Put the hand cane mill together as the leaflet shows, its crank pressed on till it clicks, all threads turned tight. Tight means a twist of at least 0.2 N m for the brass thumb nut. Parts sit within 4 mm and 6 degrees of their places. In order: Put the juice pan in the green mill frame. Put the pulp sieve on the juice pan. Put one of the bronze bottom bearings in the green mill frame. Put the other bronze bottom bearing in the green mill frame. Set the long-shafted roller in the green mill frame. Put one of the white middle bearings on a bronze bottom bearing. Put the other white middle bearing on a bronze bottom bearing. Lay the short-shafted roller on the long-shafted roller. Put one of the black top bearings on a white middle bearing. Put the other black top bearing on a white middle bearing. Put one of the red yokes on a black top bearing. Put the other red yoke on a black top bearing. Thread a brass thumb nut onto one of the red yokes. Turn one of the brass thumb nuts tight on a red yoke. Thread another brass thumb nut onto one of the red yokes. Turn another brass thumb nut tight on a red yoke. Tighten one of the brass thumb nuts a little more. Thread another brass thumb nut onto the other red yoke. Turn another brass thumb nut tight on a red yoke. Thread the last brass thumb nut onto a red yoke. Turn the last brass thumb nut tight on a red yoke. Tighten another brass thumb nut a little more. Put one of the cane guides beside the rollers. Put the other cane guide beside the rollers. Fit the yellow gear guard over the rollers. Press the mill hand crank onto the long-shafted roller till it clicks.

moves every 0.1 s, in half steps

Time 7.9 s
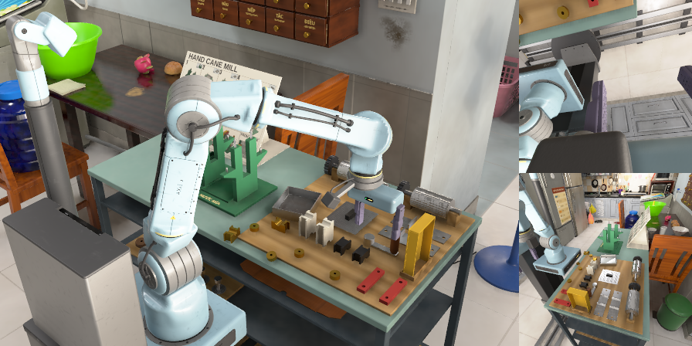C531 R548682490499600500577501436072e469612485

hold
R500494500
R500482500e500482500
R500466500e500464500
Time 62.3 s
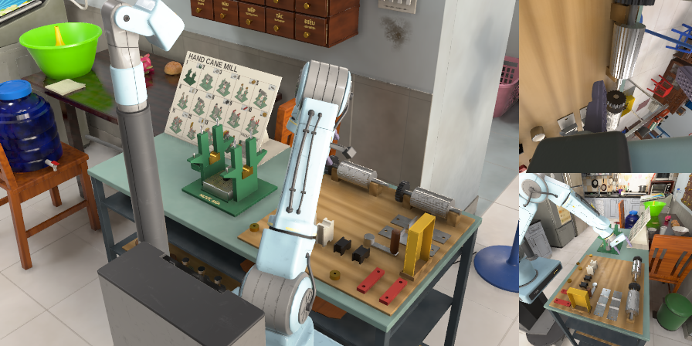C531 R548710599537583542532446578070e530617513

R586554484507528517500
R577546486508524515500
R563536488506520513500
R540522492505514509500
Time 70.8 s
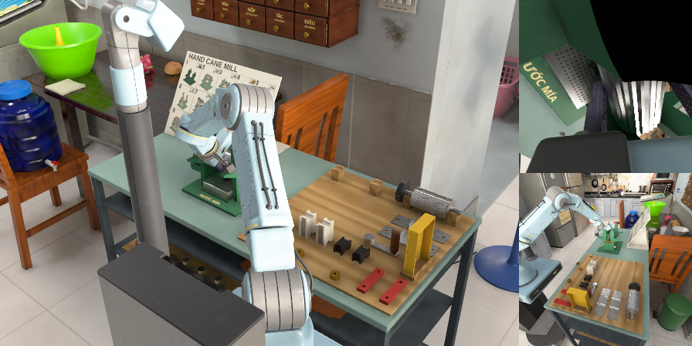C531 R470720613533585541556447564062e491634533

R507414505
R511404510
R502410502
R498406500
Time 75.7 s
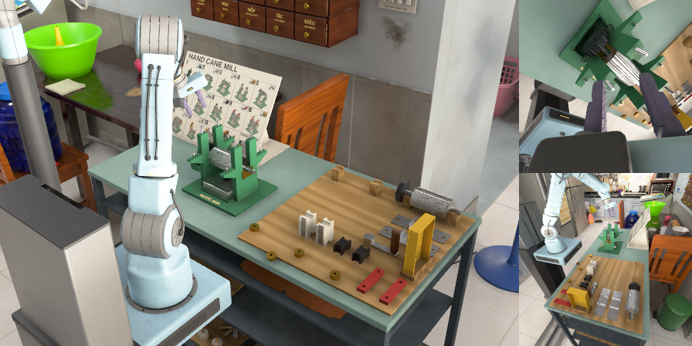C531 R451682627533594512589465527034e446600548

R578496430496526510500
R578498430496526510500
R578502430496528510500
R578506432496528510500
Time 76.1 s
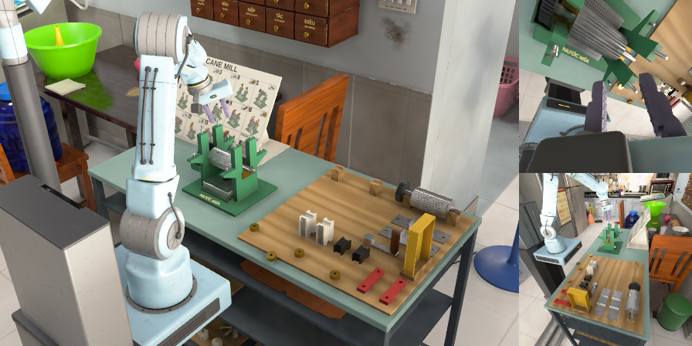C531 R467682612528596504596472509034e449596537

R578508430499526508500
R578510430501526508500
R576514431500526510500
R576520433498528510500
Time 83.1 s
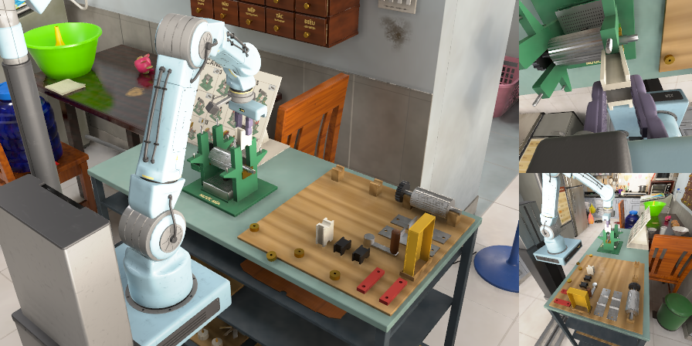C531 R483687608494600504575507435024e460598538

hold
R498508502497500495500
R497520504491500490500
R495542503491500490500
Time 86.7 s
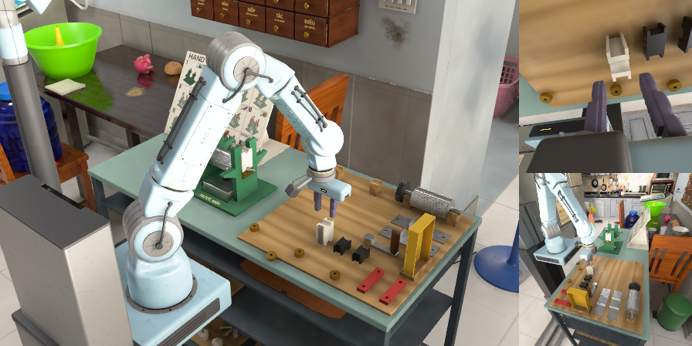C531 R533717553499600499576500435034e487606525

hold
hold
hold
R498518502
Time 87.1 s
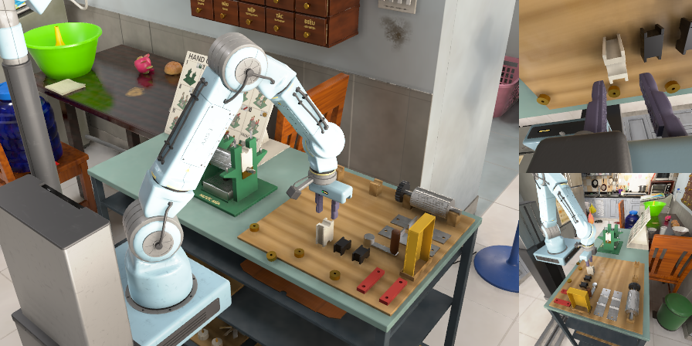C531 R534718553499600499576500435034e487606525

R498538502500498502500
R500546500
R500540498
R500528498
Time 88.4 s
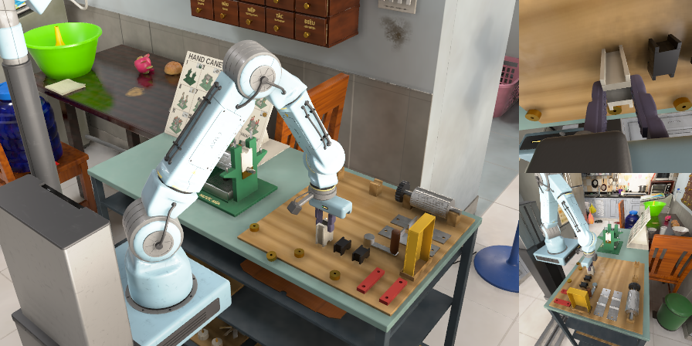C531 R534729552499600499576501436024e494611528

hold
R495490503
R488474512
R473456528502500502500
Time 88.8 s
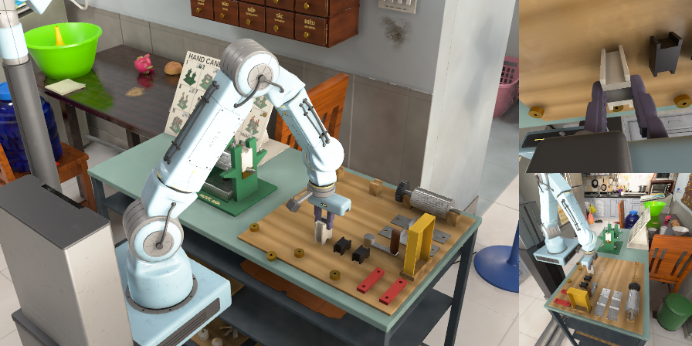C531 R533726553499600499576501435024e492610528

R454446547504500503500
R442442557503500505500
R439436563503500505500
R441434561505500505500
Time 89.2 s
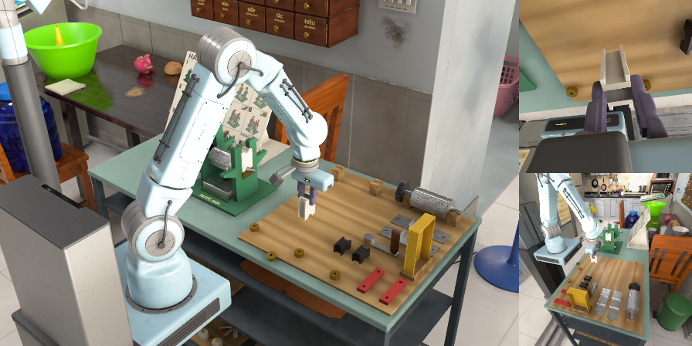C531 R522714565496600502576504435024e480603529

R440432559505500507500
R442430559505500507500
R441430561505500507500
R439430561505500505500
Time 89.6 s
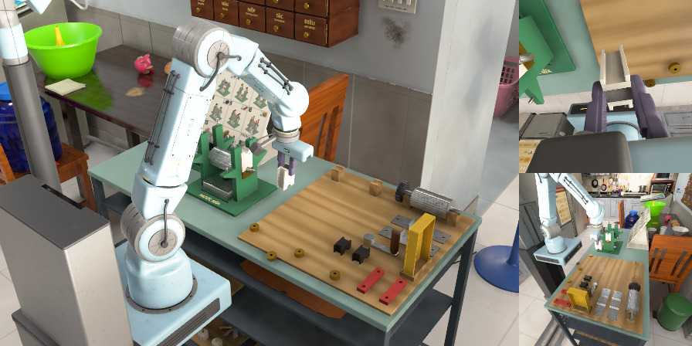C531 R509698578492600505576510435024e469598528

R437432561503500505500
R439434561503500507500
R439436563505500507500
R437438565505500505500
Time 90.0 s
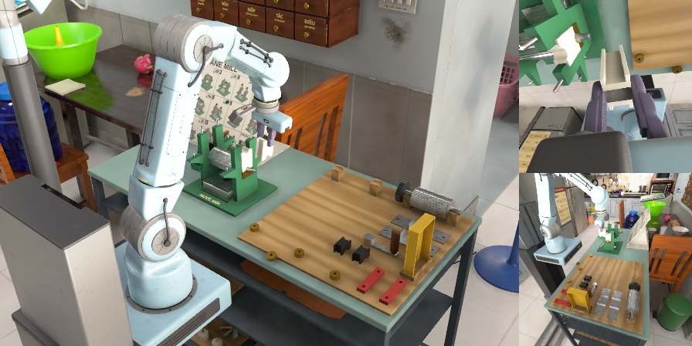C531 R496684592488599508575514435024e461596527

R432442566505500505500
R432448568505500507500
R430454572505500507500
R427466573505500505500
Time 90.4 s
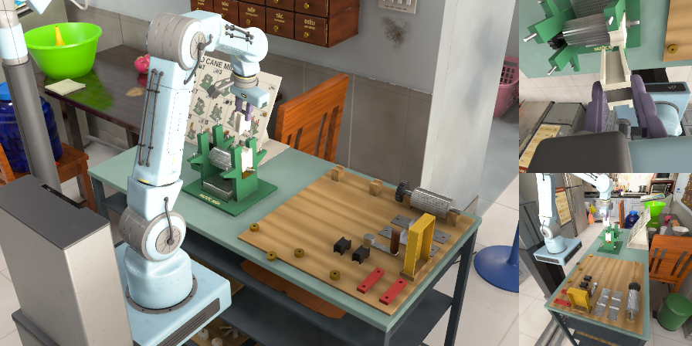C531 R483673605485598511574519436024e458596530

R425482575505500505500
R425502575505502505500
R431526572505502505500
R444544556503500505500
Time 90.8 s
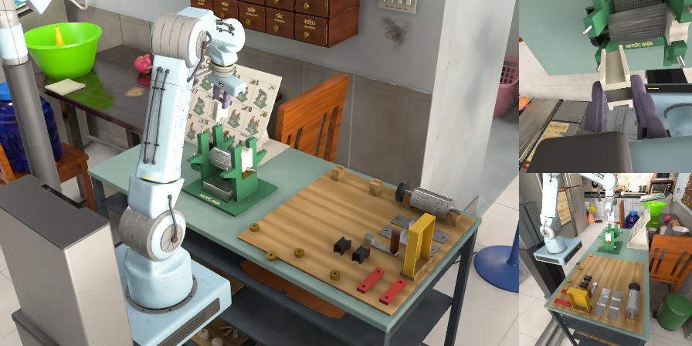C531 R467671621482597515573523436024e457598539

R466550533
R484538514502500502500
R495518505
hold
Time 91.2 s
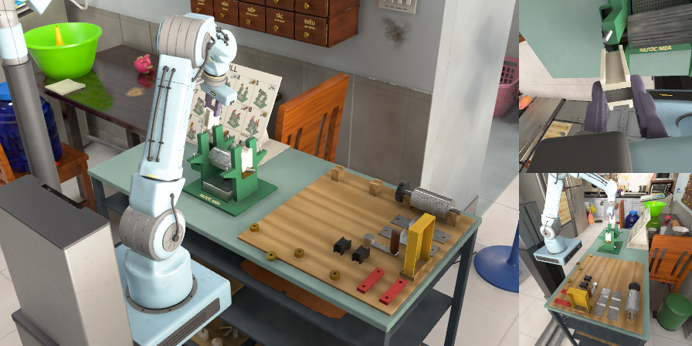C531 R460680627480597516573525436024e459601544

hold
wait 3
R502500498
hold
hold
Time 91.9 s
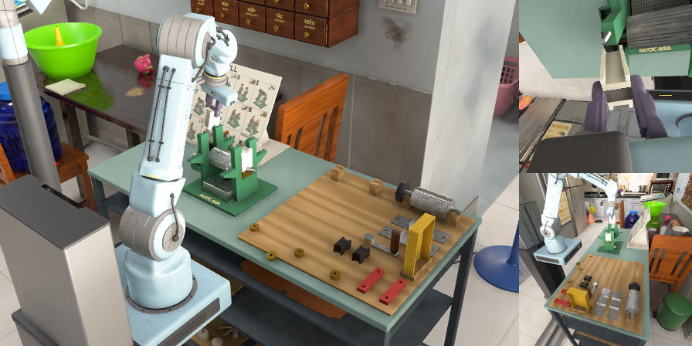C531 R461680627480597516573526436024e459601544

hold
R500508500
R500516500
R500518502
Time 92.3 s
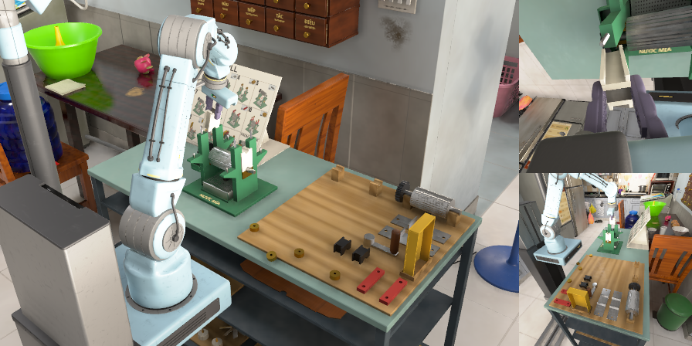C531 R461683627480597516573526436024e459601545

R498516502
R495510503
R493504507
R493502507497500495500
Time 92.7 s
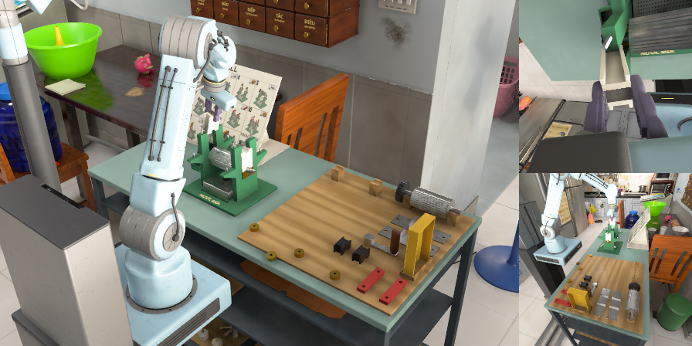C531 R460685628480597515573525436024e459602546

R495506505491500490500
R493512505486500484500
R491516507483500479500
R493510505486500484500
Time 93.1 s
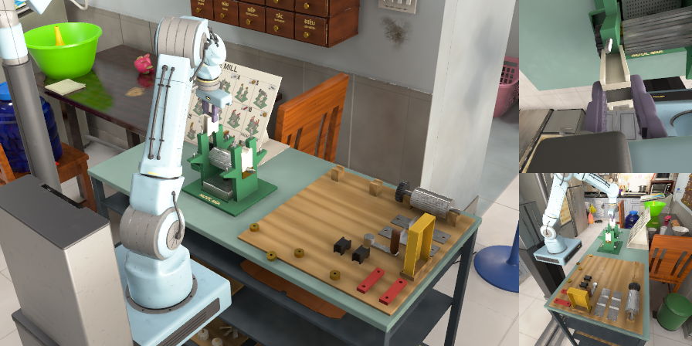C531 R458687629493600505575508434024e456603551

hold
hold
R500508500497500495500
R498522502491500490500
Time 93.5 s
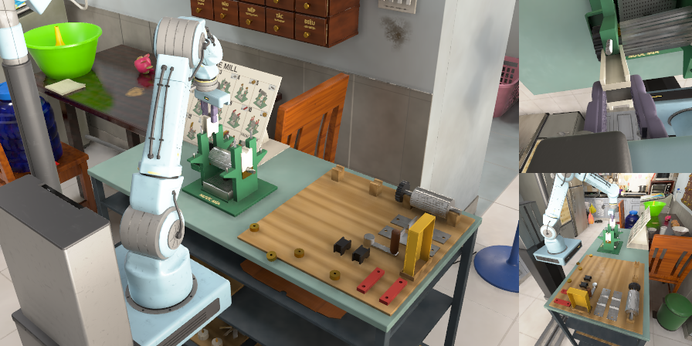C531 R458688630495600503575505434024e455604553

R498542502493500493500
R498556502497500495500
R500560500e512518526
R500556500
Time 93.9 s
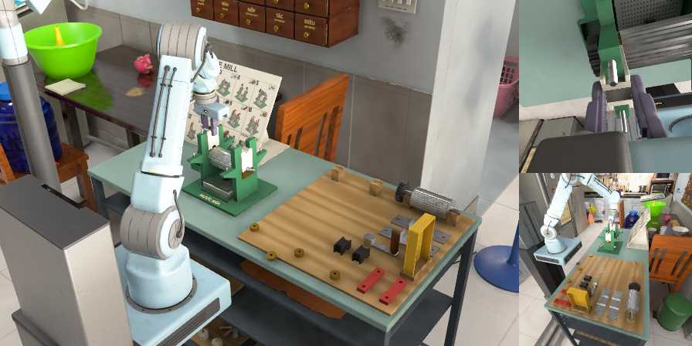C531 R458700630500600499575500434024e455608559

R500542500
R498526500
hold
R500502500
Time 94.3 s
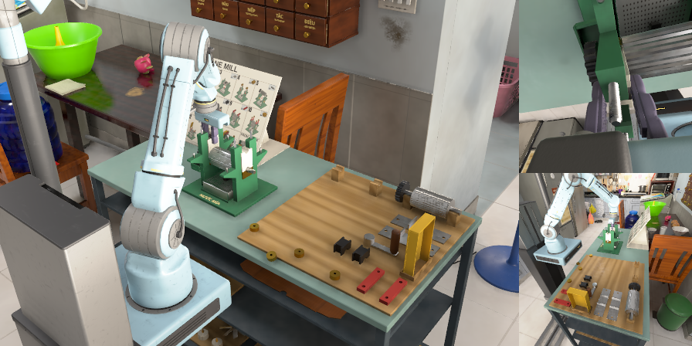C531 R457705630500600499575500434024e457610562

hold
hold
R500502500500500500540
R500502500500500500540
R500500500500500500540
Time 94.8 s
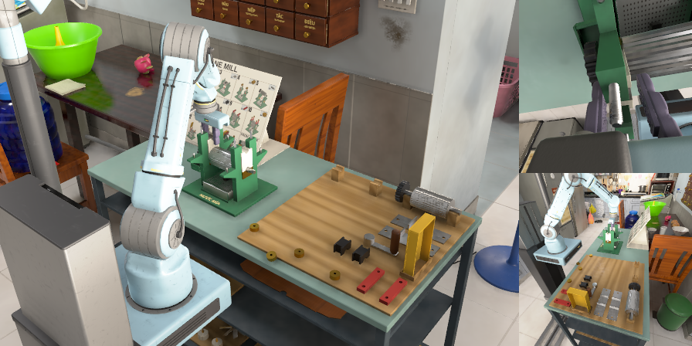C531 R457705630500600499576500434038e456610562

R500498500500500500532
hold
hold
R500488500
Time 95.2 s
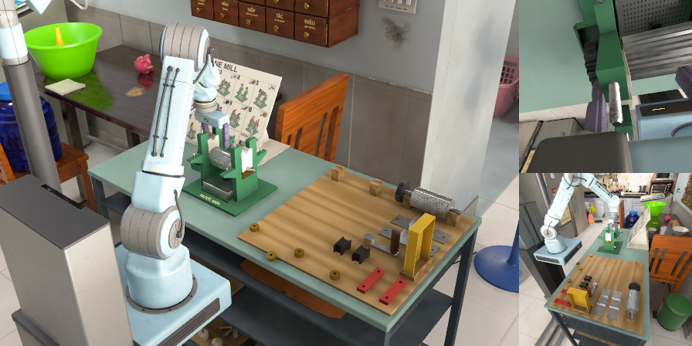C531 R457705630500600499576500434070e456610562

R500466502
R504440499500496500500
R515420492498490498500
R541424482498484498500
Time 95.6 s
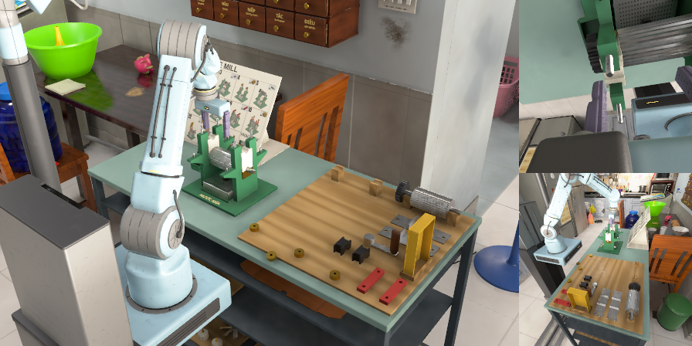C531 R459693629500600499578499437070e455606557

R570446469496478497500
R592470458497474495500
R599484453497472495500
R599494453497472495500
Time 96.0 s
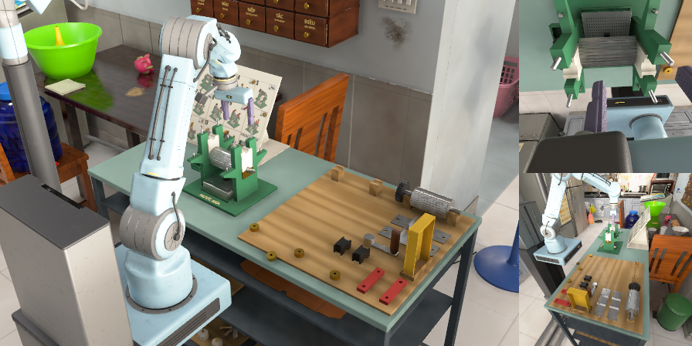C531 R474685622503600497587496450070e460603548

R601502454499472496500
R599506453499472496500
R601508454497472495500
R599512455499474494500
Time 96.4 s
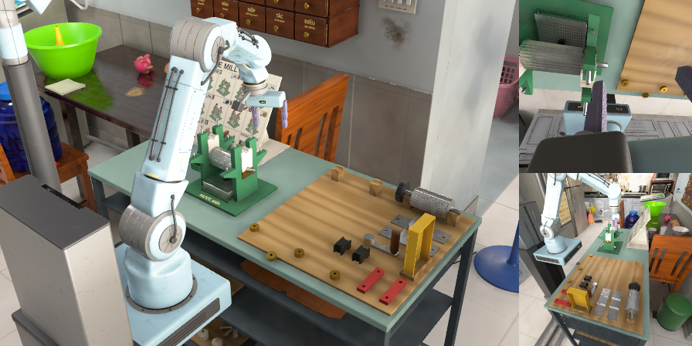C531 R496685612506600497595493470070e467602543

R601514454499474494500
R601514454499472494500
R600516456499472494500
R599518455501474494500
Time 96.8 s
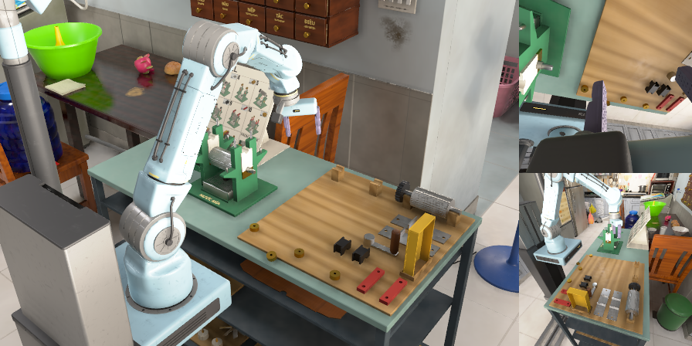C531 R520689601511599498599489493070e475604539

R601520454501474494500
R599520455501472496500
R597522455501472496500e555520477
R599522453501472494500e559524473
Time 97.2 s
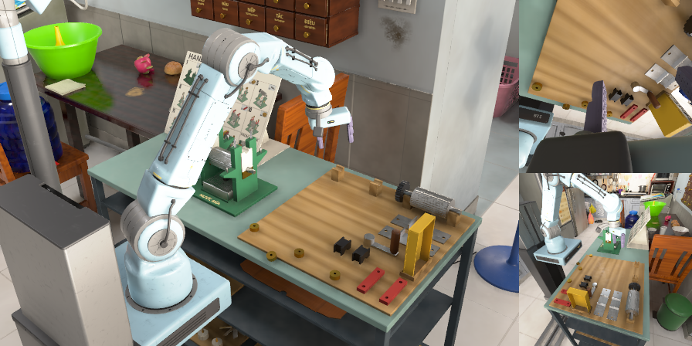C531 R541693591514599501598486514070e486608535

R600524456501472494500
R596524459501474494500
R596524457501474494500
R597526455503474494500
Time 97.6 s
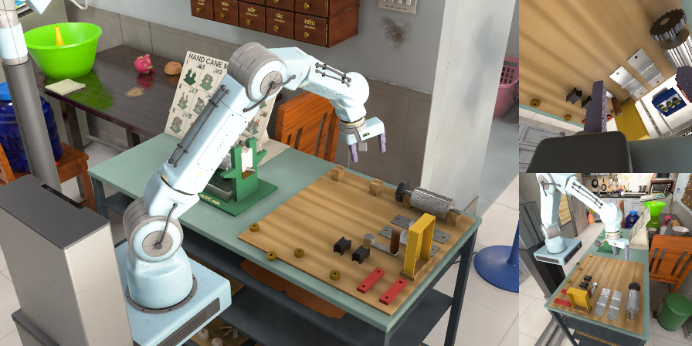C531 R562699581517598505593483534070e498614530

R597526455503472494500
R596528457503472494500
R596528457503474496500
R594530457503474496500
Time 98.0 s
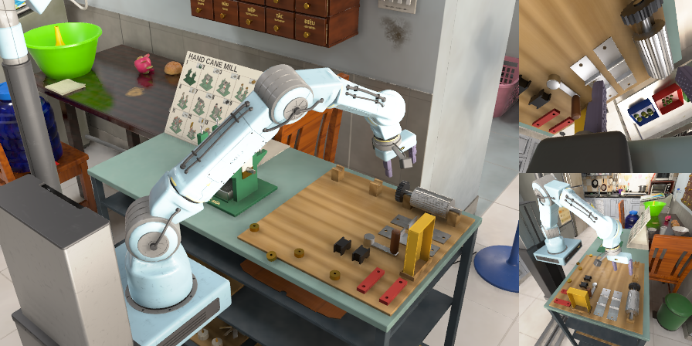C531 R583705572518598510583479552070e512625523

R594532457503472494500
R594534457505472495500
R594534459505474497500
R583534463503476496500
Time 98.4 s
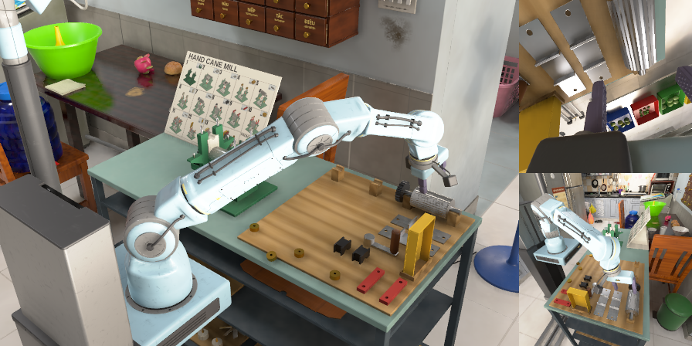C531 R604712562518597517570476567070e525641517

R561532474503480496500
R537524482502488498500
R515512492
hold
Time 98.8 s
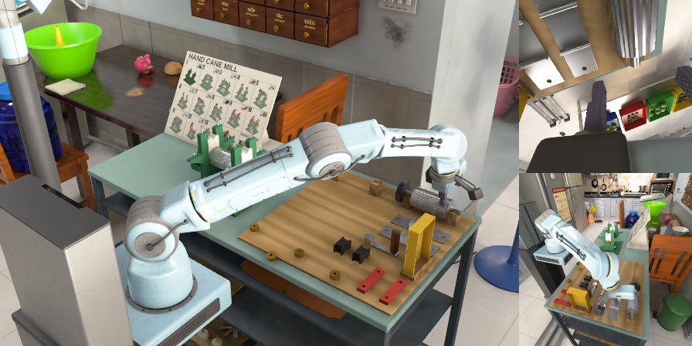C531 R613717558517597520563474573070e531653516

R500498500500500498500
R500500500
hold
hold
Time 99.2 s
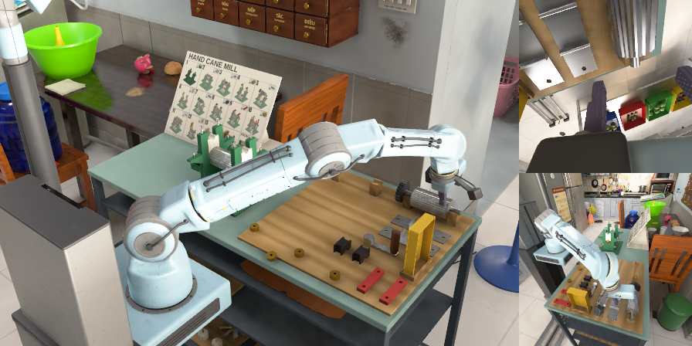C531 R613717558517596520563473573070e531652516

hold
R493514517
R484528534
R478540549
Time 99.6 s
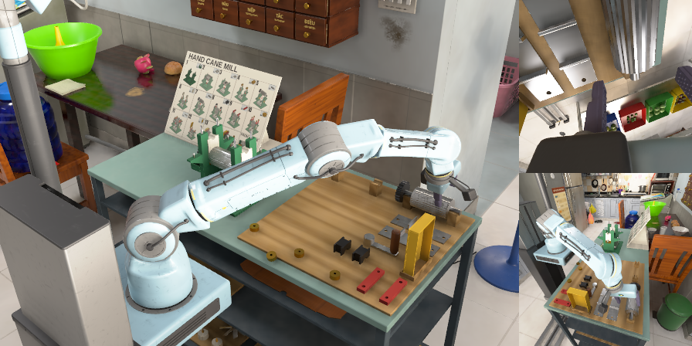C531 R611721563517596520563473573070e530652518

R477544551500498500500
R482546546
R493542529
R501538516
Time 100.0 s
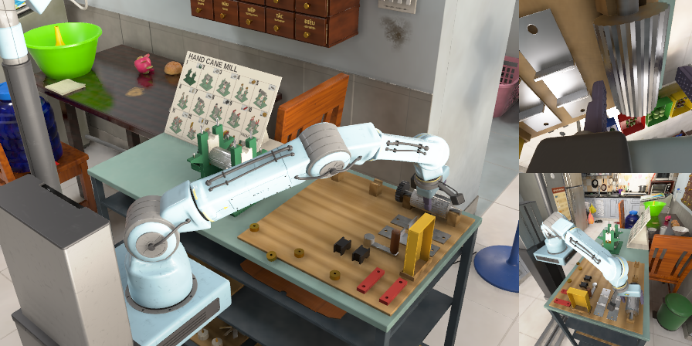C531 R608731571517596520562473574070e531656523

R506534511
R509524510
R505516507
R503508505
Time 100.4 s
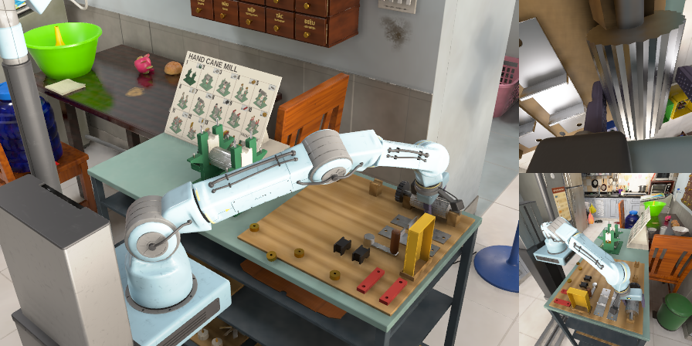C531 R609735573517596520562474574070e533661525

hold
hold
hold
R502498500500500500460
R502498500500500500460
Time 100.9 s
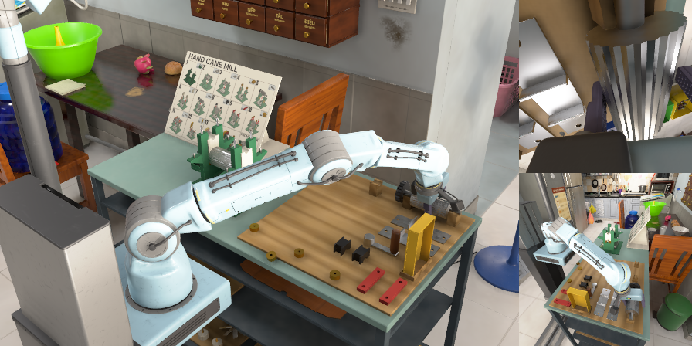C531 R609736573517597520562474574068e533661525

R502498500500500500460
R502498500500502500460
R502498500500502500490
R502498502500500500490
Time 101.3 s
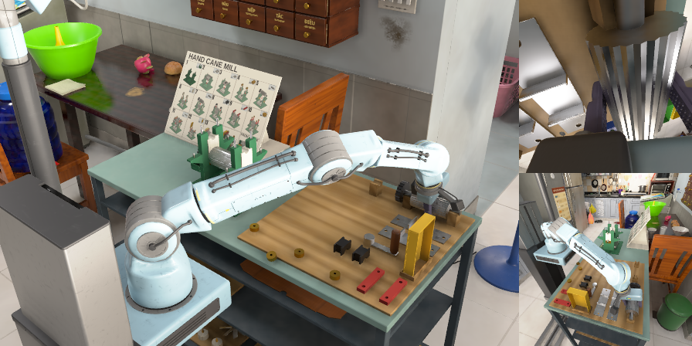C531 R609736573517597520562474574056e533662526

R502486500502500500490
R502464500
R500442502
R493430503
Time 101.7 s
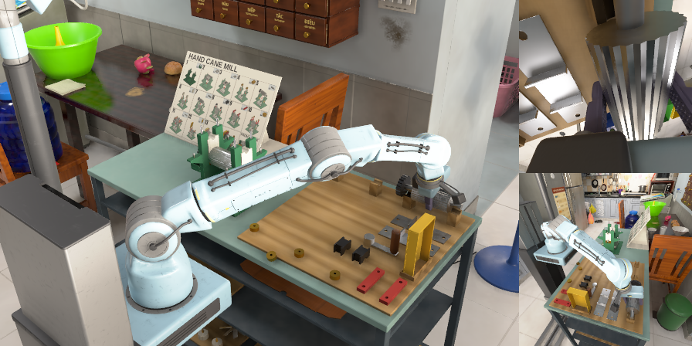C531 R609729574516597519562475574056e532659526

R472430508
R443438515502502498500
R420442521
R409444524e455410480
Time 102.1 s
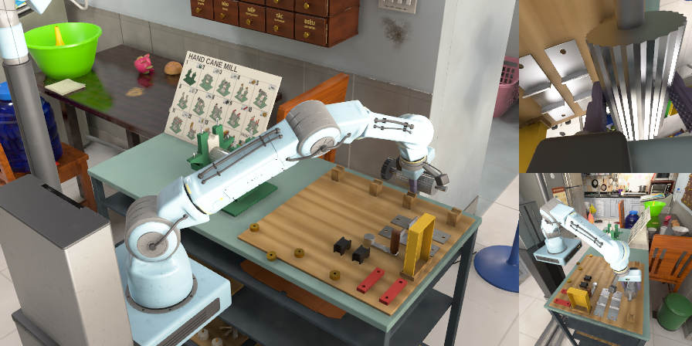C531 R596718577517597519562474574056e525643524

R405444525e450416484
R403444525e445420491
R400446526e441424499
R402446527
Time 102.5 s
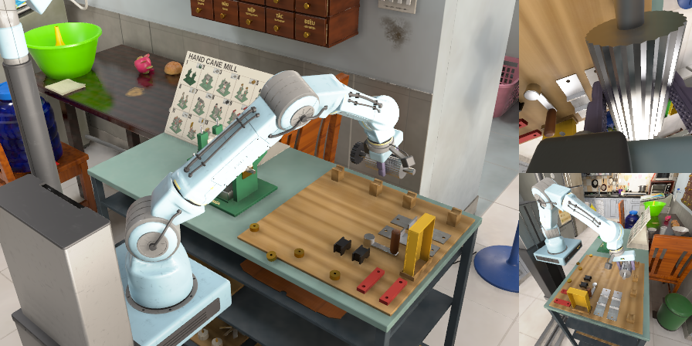C531 R575707582517597519562474574056e513626522

R402446527
R402448527
R400448528
R400450528
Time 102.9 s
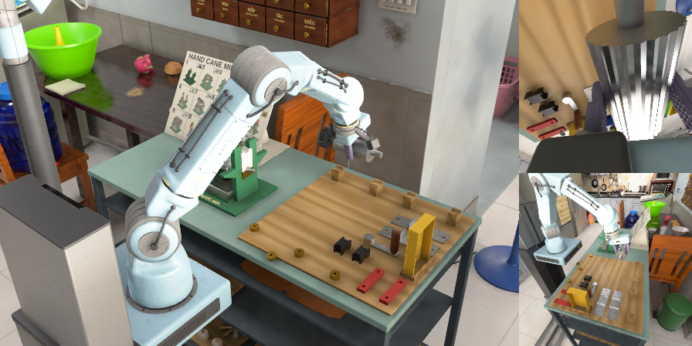C531 R554697588518597519563474574056e499613523

R402452527
R400452528
R400452528
R398454528
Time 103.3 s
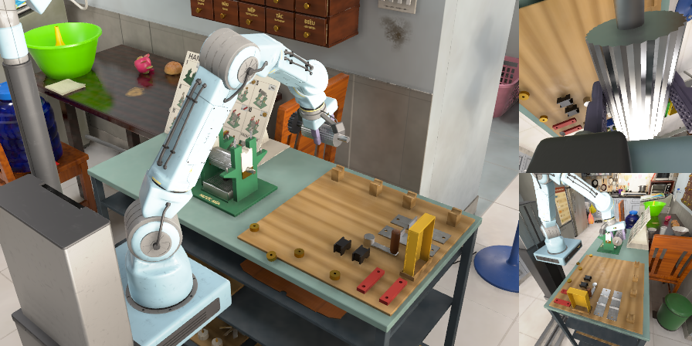C531 R533688594518597519563474574056e484604524

R398456528
R398458528
R400462528
R396464528
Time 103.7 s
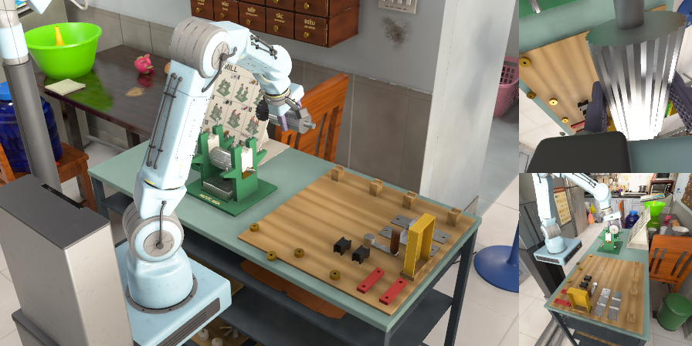C531 R511681600518597519563474573056e470598524

R396468530
R396472530
R394480527
R394488527
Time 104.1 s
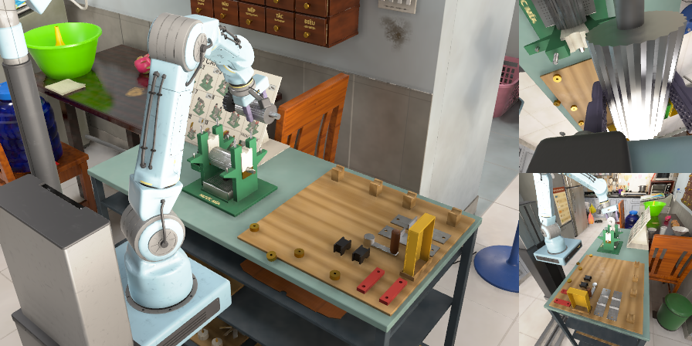C531 R488677606518597519563474573056e459595525

R400506526502500500500
R407530525
R428546519
R460550510
